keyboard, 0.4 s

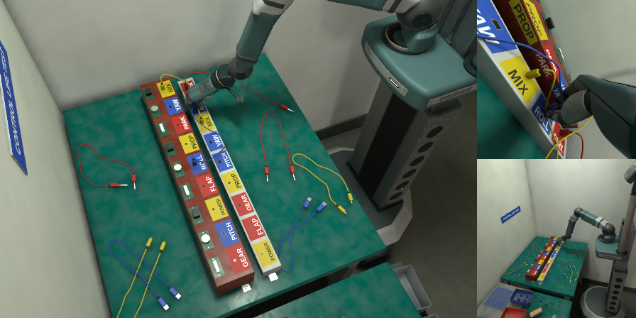R -151 1170 1010, -30 89 34, -90 -15 -41, 0, tips 16 38 124, 16 59 126, 7 45 63. Base. Camera 1226, 0 83 55, 100 0 0

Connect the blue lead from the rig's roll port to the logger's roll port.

> z17 thumb -2 -30 7 index -4 30 8 middle -1 -1 7
